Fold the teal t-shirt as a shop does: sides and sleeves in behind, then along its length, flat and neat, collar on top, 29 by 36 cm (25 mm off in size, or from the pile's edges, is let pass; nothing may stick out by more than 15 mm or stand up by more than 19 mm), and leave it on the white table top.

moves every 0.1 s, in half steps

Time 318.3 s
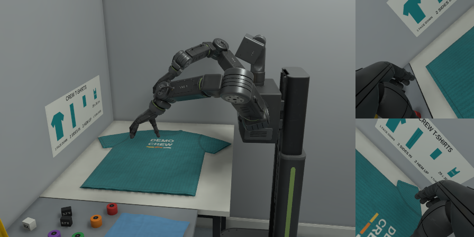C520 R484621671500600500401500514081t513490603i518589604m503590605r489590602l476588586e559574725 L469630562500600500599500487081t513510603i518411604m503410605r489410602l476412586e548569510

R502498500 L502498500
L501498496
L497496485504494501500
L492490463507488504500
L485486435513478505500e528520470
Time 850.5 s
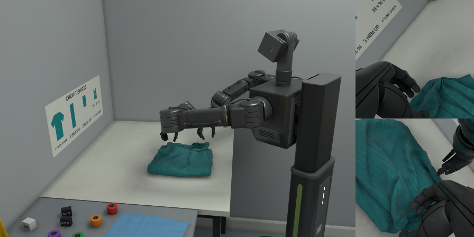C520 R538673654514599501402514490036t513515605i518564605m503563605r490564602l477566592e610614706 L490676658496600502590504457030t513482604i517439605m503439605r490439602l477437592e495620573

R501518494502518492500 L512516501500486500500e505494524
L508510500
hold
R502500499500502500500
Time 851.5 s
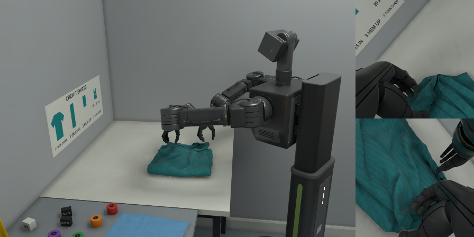C520 R538676653518598500402518498036t513515605i518564605m503563605r490564602l477566592e608615705 L492679658496600502593504463030t513482604i517439605m503439605r490439602l477437592e496619576

R500518498 L502512500e502490511
R500524498 L502518500e502490511
R499530496 L502522500e503496513
R499532496 L502524500e504494517
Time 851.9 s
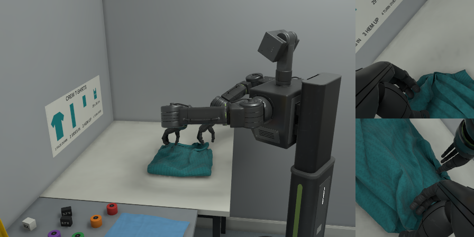C520 R538679653518598500402518498036t513515605i518564605m503563605r490564602l477566592e607618704 L492682658496600502593504463030t513482604i517439605m503439605r490439602l477437592e496617578

R499532496 L502524500e503494513
R500530498 L502522500e503494513
R500526498 L502518500e503494513
R500520498 L502514500e503492513
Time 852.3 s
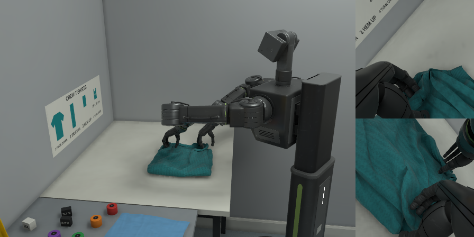C520 R537684653518598500402518498036t513515605i518564605m503563605r490564602l477566592e607620704 L492686658496600502593504463030t513482604i517439605m503439605r490439602l477437592e496616580

R500516498 L502512500e503492513
Le502494509
hold
hold
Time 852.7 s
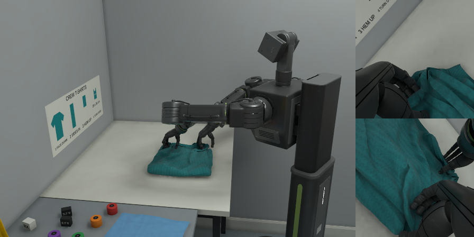C520 R537686652518598500402518498036t513515605i518563605m503563605r490564602l477566592e607622703 L492687659496600502593504463030t513482604i517439605m503439605r490439602l477437592e496615581

hold
hold
hold
hold
Lt500501500
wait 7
Lt500499500
Rt500501500i500499500 Ll500501500
Rt500506500i500495500m500496500r500495500l500495500 L500498500t500495500i500505500m500504500r500504500l500505500
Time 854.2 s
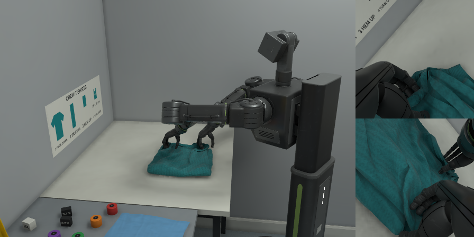C520 R537686652518598500402518498035t513515605i518563605m503563605r490564602l477566592e607622703 L492687659496600502593504463030t513482604i517439605m503439605r490439602l477438592e496615581

R504500499i500495500
Rt500505500i500495500m500496500r500495500 L498498501t500495500i500505500m500504500r500504500l500505500
R506500499t500504500i500494500m500496500r500495500l500495500 L495500503t500496500i500505500m500504500r500504500l500505500
R506498499t500504500i500495500m500496500r500495500l500495500 L495500503t500496500i500505500m500504500r500504500l500505500
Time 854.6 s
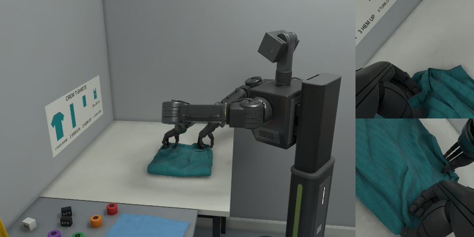C520 R538686652518598500402518498025t513521605i517557605m503559605r490558602l477560592e607622703 L491687659496600502593504463021t513478605i517445605m503444605r490443602l477443592e496615581

R508498500t500504500i500494500m500496500r500495500l500495500 L493500502t500496500i500505500m500504500r500504500l500505500
R508498502t500504500i500494500m500496501r500495500l500495500 L493498502t500495500i500506500m500504500r500504500l500505500
Rt500504500i500494500m500496501r500495500l500495500 L493498502t500495500i500506500m500504500r500504500l500505500
R506500499t500505500i500494500m500495500r500495500l500495500 L495498503t500495500i500506500m500504500r500504500l500505500
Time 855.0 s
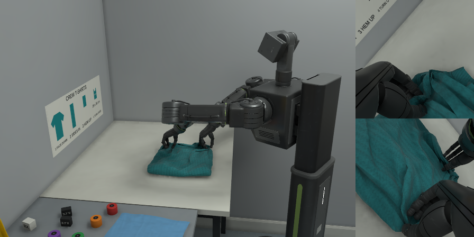C520 R538686653518598500402518498013t513526605i517550606m503553606r490551602l477553592e608622704 L490687659496600502593504463010t513473605i518452606m503449605r490449602l477451592e496615581

R506500499t500505500i500494500m500494500r500495500l500495500 L495498503t500494500i500507500m500505501r500504500l500505500
R508500500t500505500i500494500m500494500r500495500l500494500 Lt500494499i500507499m500505500r500504500l500505500
R508498500t500505500i500493499m500494500r500495500l500494500 Lt500493499i500508498m500505500r500504500l500505500
Rt500505499i500493498m500494499r500495500l500494500 L500500500t500493500m500506500r500505500l501505500
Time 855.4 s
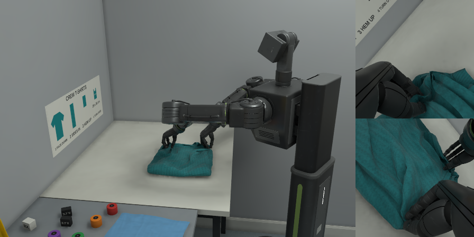C520 R539686653518598500402518498001t513531605i518544606m503546606r490545602l476546592e608622704 L489687660496600502593504463003t513470605i518456606m503454606r490454602l476457592e497615581

Rt500506500i500494498m500494500r500495500l501494500 Lt500498500m500506500r500505500l501504500
Rm500494500r500495500l501495500 Lt500498499i499503499m500507499r500505500
Rt500502499m500494499r500495500 Lt501486496i499506498m501504498r500506500
Rt501512496i499494498m500496498 Lt502472489i498513495m501506496l500501500
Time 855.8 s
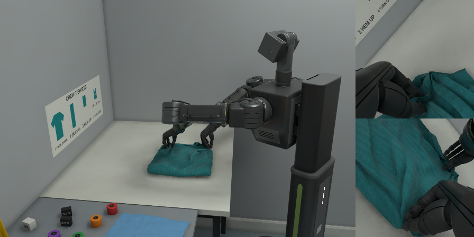C520 R540686653518598500402518498000t513531606i518542606m503542607r489540602l477541592e608622704 L489687660496600502593504463001t513472606i518457606m503458606r490459602l477460592e497615581

Rt502526489i498487494m501493495 Lt504461481i498519491m501508494
Rt504536481i497481491m501491494 Lt505461479i499521490m501510494
Rt505537479i497480489m501490494
Ri497480490 Li499522489
